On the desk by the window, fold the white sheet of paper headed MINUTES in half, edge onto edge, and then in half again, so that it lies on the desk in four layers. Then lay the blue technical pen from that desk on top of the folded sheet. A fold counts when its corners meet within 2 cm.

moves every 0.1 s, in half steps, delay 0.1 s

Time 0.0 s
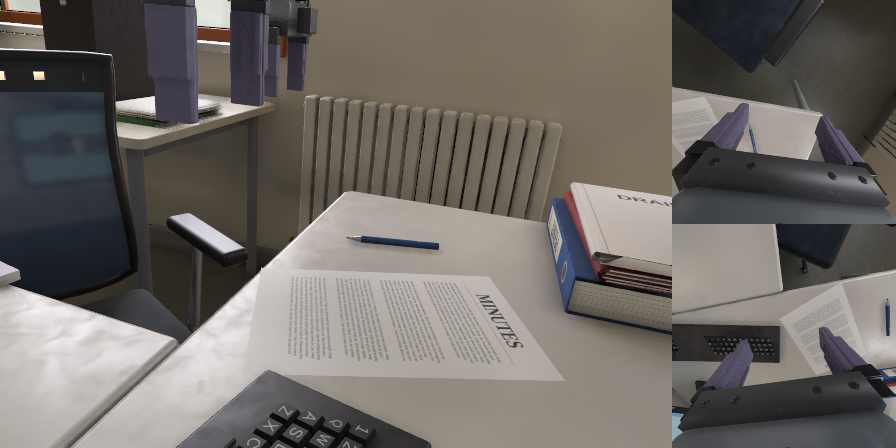C521 R477520349500600500531500595094e393472383 L481528453500600500531500595094e408481506

hold
B502496501
B507487505
B514475509
B521464513
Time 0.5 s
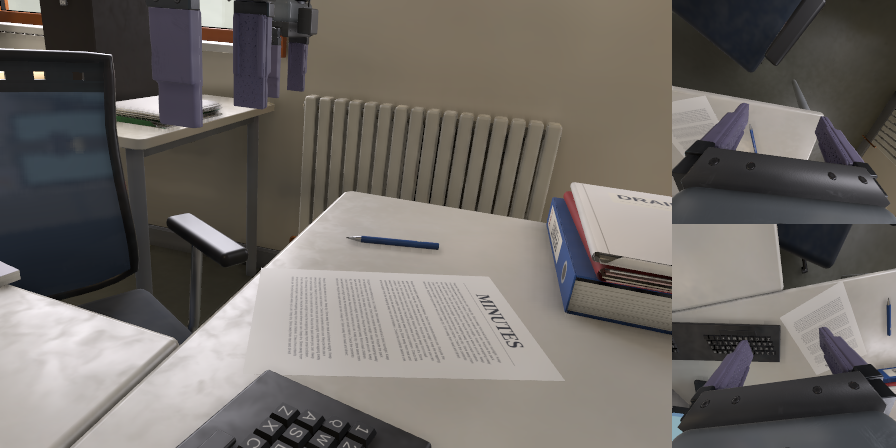C521 R479520347500600500530500595094e394472381 L481529451500600500530500595094e408481504

B526456515
B529451517
B530449518
B529451518
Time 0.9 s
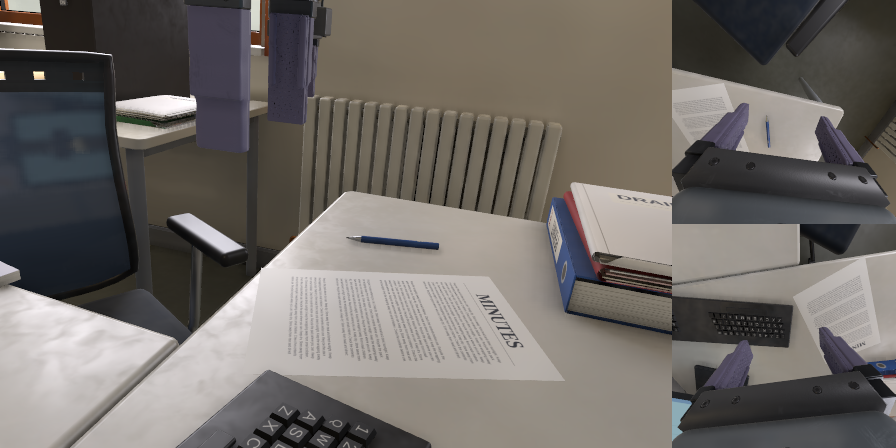C521 R489520330500600500526500597094e403472362 L487528434500600500526500597094e410481485

B526456516
B521464513
B514474510
B507486505
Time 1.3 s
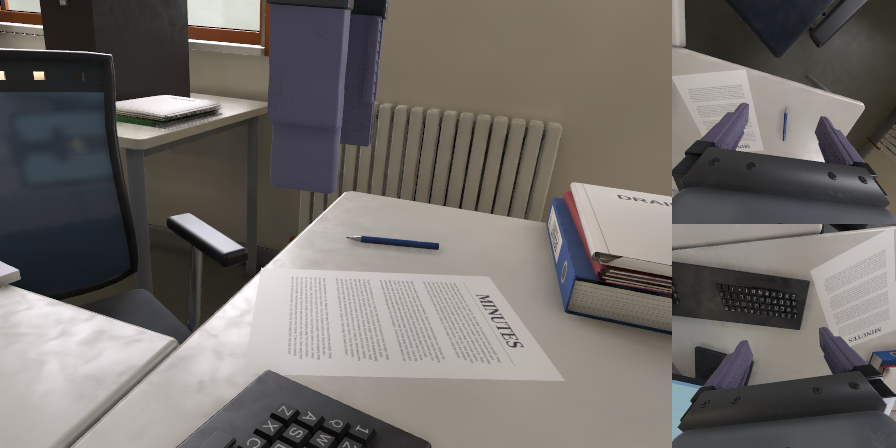C521 R500520314500600500521500598094e413472341 L493528418500600500521500598094e414481465

hold
hold
hold
hold
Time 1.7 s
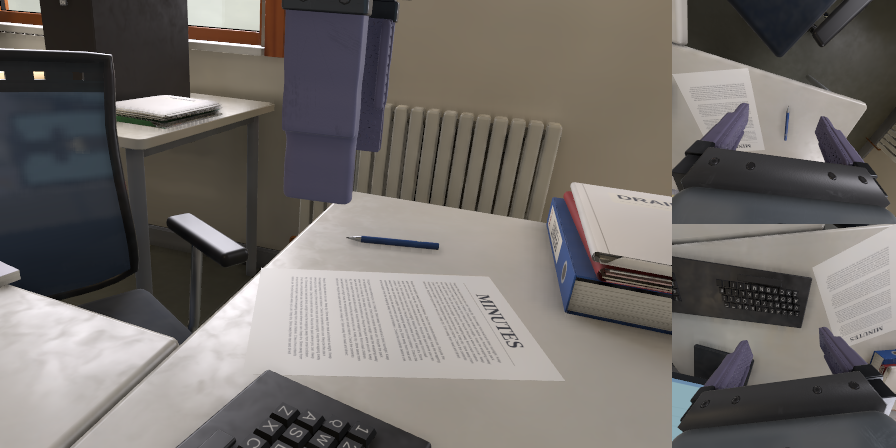C521 R501520314500600500521500598094e414472338 L493529418500600500521500598094e415481462

hold
hold
hold
R500504500 L500504500
R500516500e500518500 L500518500e500518500
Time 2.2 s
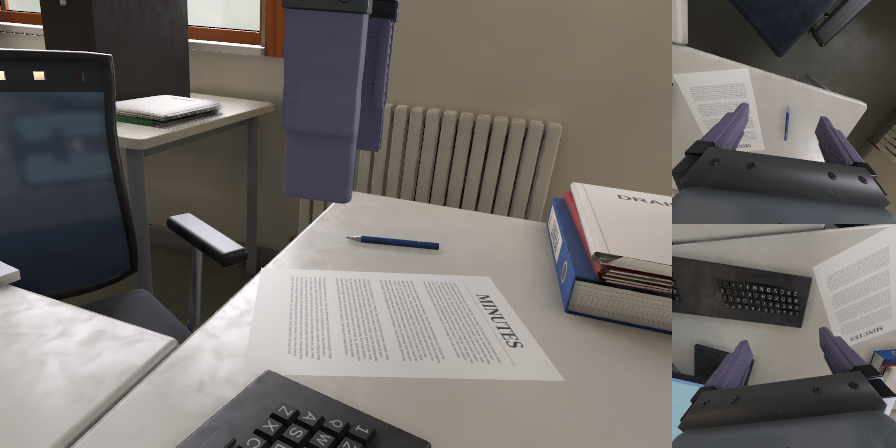C521 R501520313500600500521500598094e414472338 L493528417500600500521500598094e415481462

R500534500e500536500 L500534500e500536500
R499548502e500544500 L499546502e500544500
R500552500e500542500 L500550500e500542500
R500548500e500542500 L500548500e500542500
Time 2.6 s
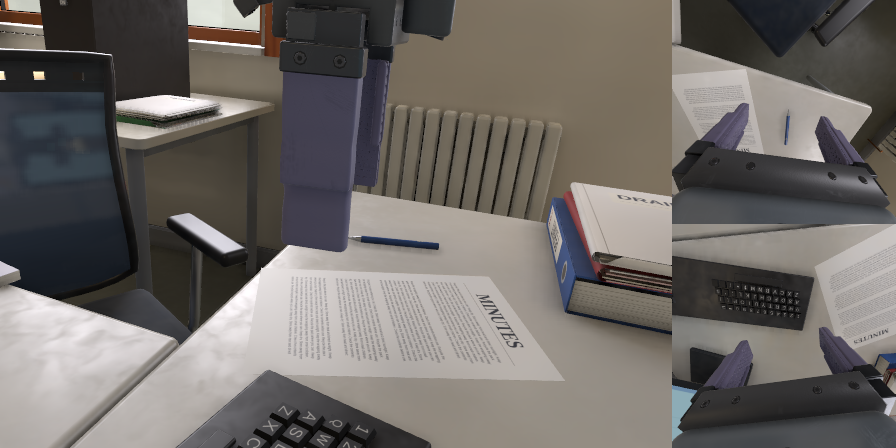C521 R501527313500600500521500598094e414478338 L493535417500600500521500598094e415487462

R500542500e500542500 L500542500e500542500
R500534500e500542500 L500534500e500542500
R500518500e500532500 L500520500e500532500
hold
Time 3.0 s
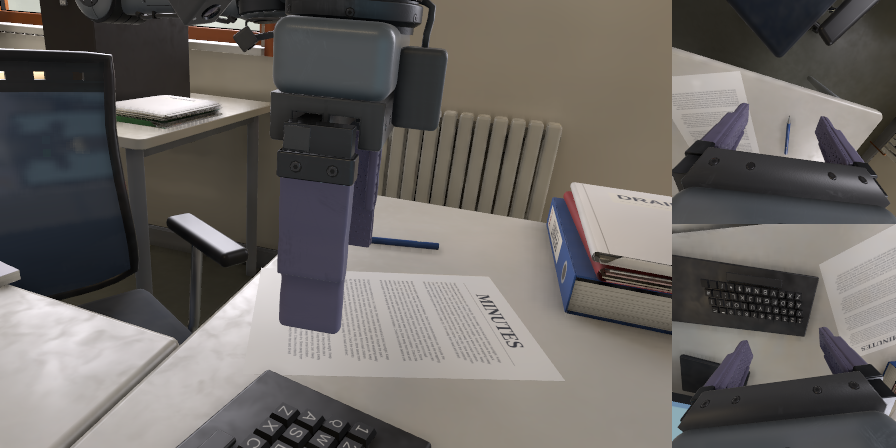C521 R501537313500600500521500598094e414488338 L493545417500600500521500598094e415497462

hold
hold
hold
R498502504501498498497 L503500499500500500486
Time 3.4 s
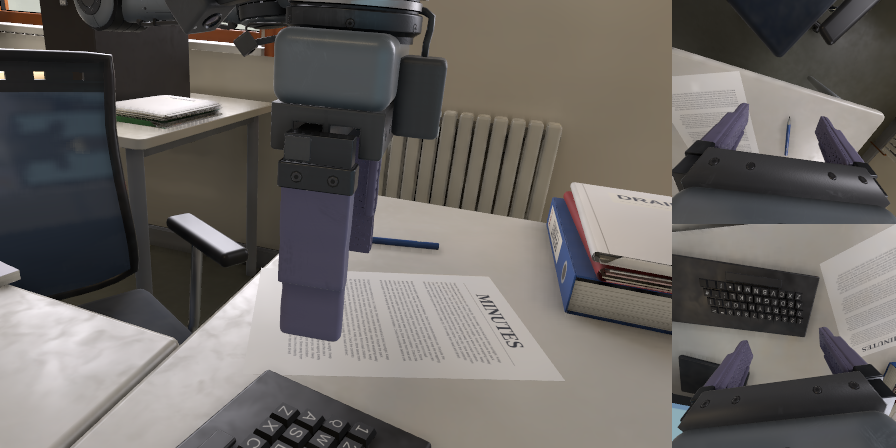C521 R501537313500600500521500598094e414489338 L493546417500600500521500598094e415498462

R498508520501484489500 L524504502498498492500
R498514542501466482495 L551508503497494485471
R495522568497448480500 L580518507496492478500
R496526584494434478497 L606528505495490472466
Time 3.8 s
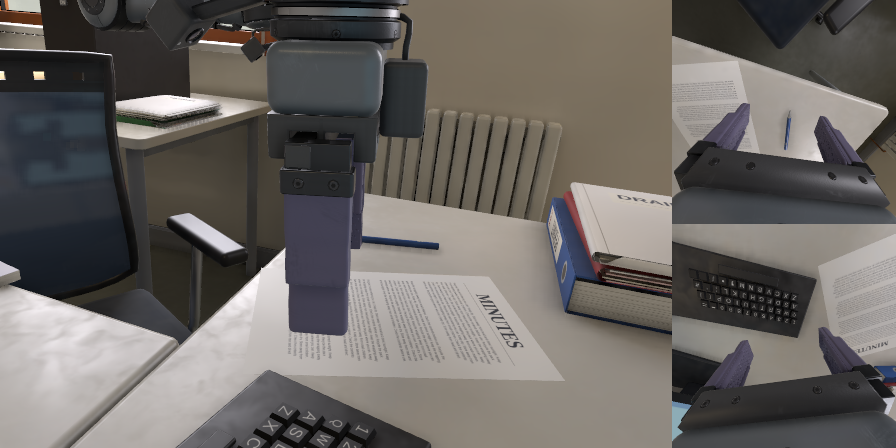C521 R500538318507600501508498600089e410492342 L498547417505600499518500598084e417498462

R496532596492424482500 L610548507495490475500
R495536602489418487497 L596564507497490480481
R495540602486416492500 L562564504499492486500
R493542601483418498500 L527552501
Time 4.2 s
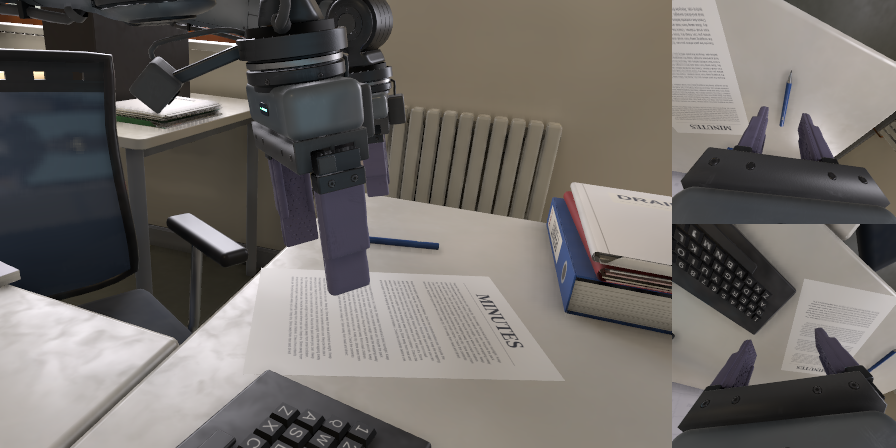C521 R499545338519598502453507588083e399496349 L521557419523597497511500599037e428495462

R492548598483418502500 L507532499501498498500
R493554596485418508495
R497558585489422512500 L503500499
R499560570490428518497
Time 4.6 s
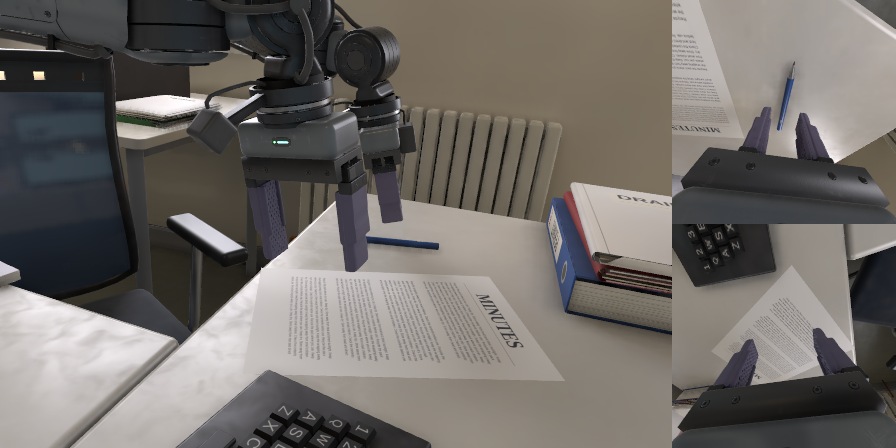C521 R498556360517599501410515542078e400496347 L524564419525597498509500600037e432493461

R499554545493442521500
R499544522496458520500
R500524509498478512500
R499508502
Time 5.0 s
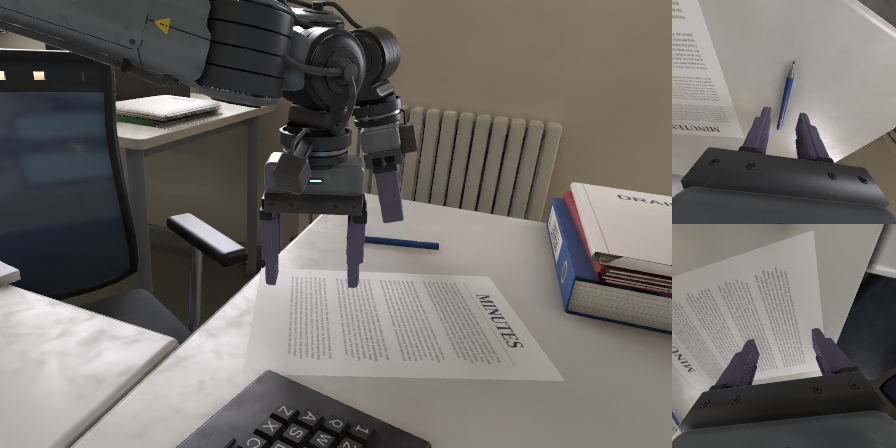C521 R498568371502600500400502498075e414490349 L524564419526597498509500600037e432493461

hold
hold
L502528501
L502552501
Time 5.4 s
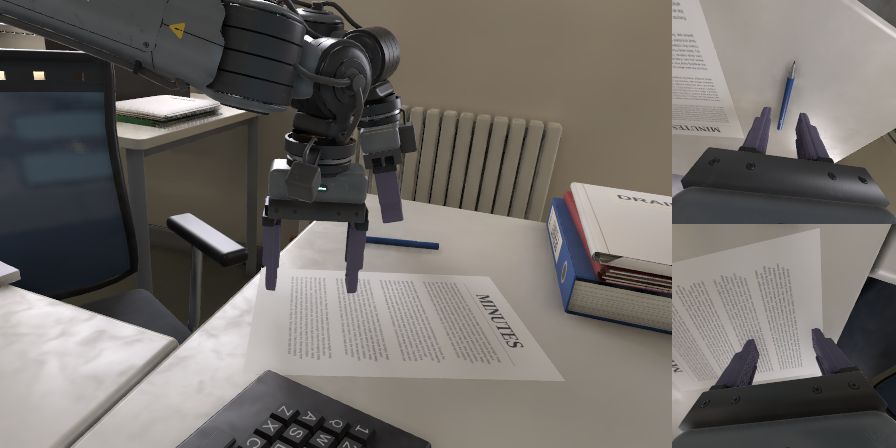C521 R497569371500600500400500495075e415490349 L524564419525597498509500600037e432493461

L499550502
L497534501
L500518500
hold
